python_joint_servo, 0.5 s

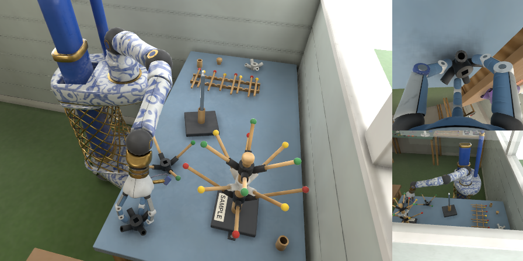R joints 42 79 -68 60 70 51 -3, 267 -677 24, -4 -44 -90, -8 -90 44, 50, tips 0 -21 147, 34 20 147, -34 19 147. Torso joints 457. Base. Camera 469 -1070 819, -4 70 -71, 100 7 1
arm.servo_j([0.731, 1.372, -1.181, 1.051, 1.214, 0.890, -0.048])
arm.gripper.move(0.050)
arm.move_thumb(0.000, -0.021, 0.147)
arm.move_index(0.034, 0.020, 0.147)
arm.move_middle(-0.034, 0.019, 0.147)
torso.move(0.457)
base.move(0.000, 0.000, 0.000)

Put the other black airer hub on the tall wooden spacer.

arm.gripper.move(0.024)
arm.move_index(0.022, 0.013, 0.150)
arm.move_middle(-0.020, 0.012, 0.150)
